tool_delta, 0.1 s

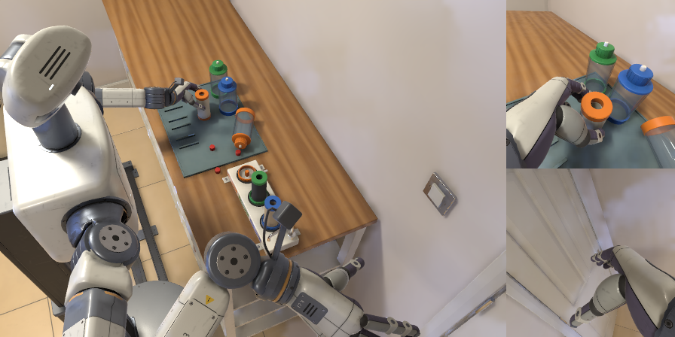R 184 602 218, 81 48 33, 43 -12 -90, 96, tips 15 -12 123, 21 106 124, 4 106 125, -13 107 122, -28 104 102. L -182 1181 1172, 70 71 4, 6 0 -100, 45, tips 15 -16 125, 24 -75 125, 6 -76 126, -10 -40 66, -21 -39 59. Base. Camera 1269, 1 81 59, 100 -1 0

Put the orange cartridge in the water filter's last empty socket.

R500500500 L500500500500500500484t501492499i499505500m500505499r500500498l500500499
